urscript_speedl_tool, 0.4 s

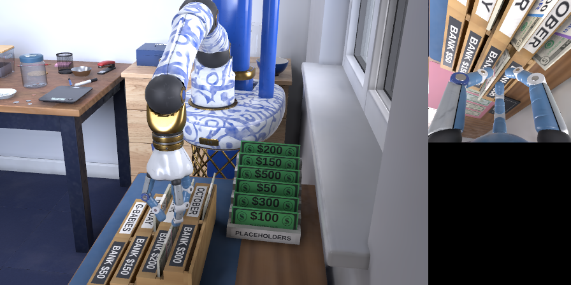R -78 515 823, 4 100 -7, 99 -5 -13, 25, tips 0 -22 147, 17 10 147, -17 10 147. Base. Camera 650, 0 39 92, 100 -1 0

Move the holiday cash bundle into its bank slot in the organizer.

speedl(in_tool([0.220, -0.060, -0.046, 0.08, 0.02, 0.00]), a=5)
rq_move(210)
set_thumb([0.000, 0.000, 0.000])
set_index([0.000, 0.000, 0.000])
set_middle([0.000, 0.000, 0.000])
set_base([0.000, 0.000, 0.000])
